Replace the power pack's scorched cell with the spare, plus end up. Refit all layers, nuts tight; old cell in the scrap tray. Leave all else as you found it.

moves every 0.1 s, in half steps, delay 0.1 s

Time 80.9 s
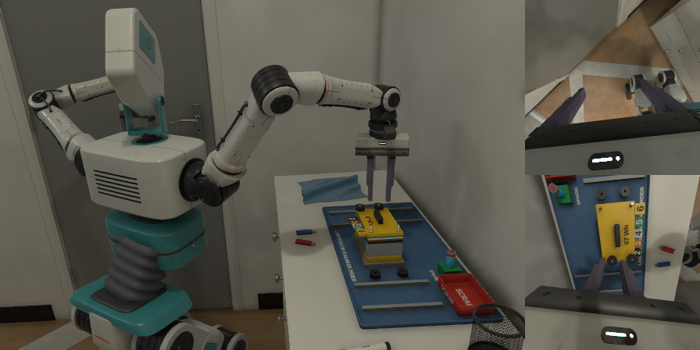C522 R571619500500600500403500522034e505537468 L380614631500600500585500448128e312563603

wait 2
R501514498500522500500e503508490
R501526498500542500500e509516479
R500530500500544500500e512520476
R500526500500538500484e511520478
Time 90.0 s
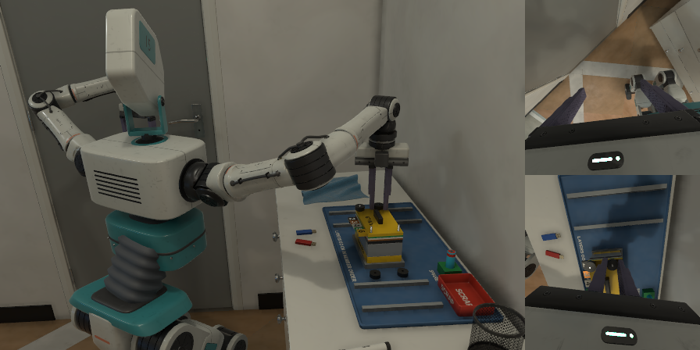C522 R571625500500600500599500488023e520572446 L380615631500600500585500448128e312563603

R500500497500382500500e499494502
R500500497500382500500
R500500497500384500500e498498499
R501500498500384500500
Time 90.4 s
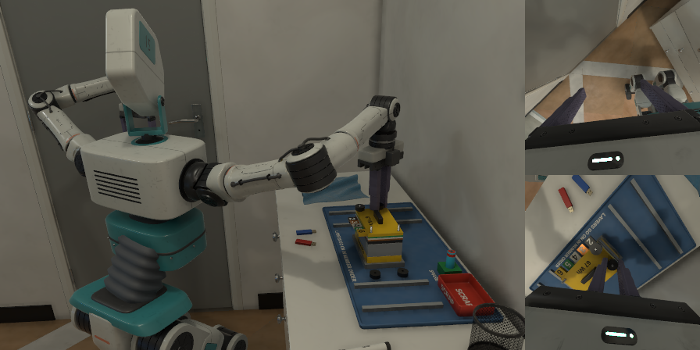C522 R571625500500600500571500571023e521573446 L380614631500600500585500448128e312563603

R501500498500384500500e497492500
R501500498500388500511
R501500498501404498500e501504498
R501500498501426498500
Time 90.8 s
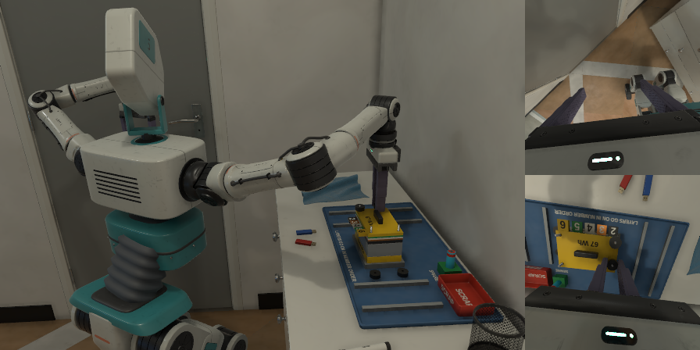C522 R571625500500600500493500600023e521573446 L380614631500600500585500448128e312563603

R501500498500460500500
hold
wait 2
R500500500500500500500
hold
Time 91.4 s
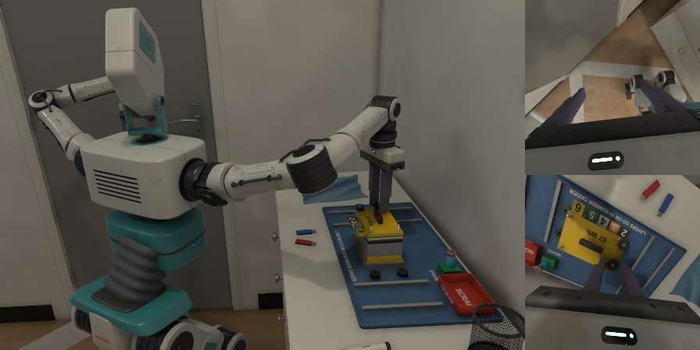C522 R571625500500600500467500595034e521574446 L380614631500600500585500448128e312563603

hold
R500500500500550500500
R500500500500600500500
R500498500500616500500
R500500500500616500500
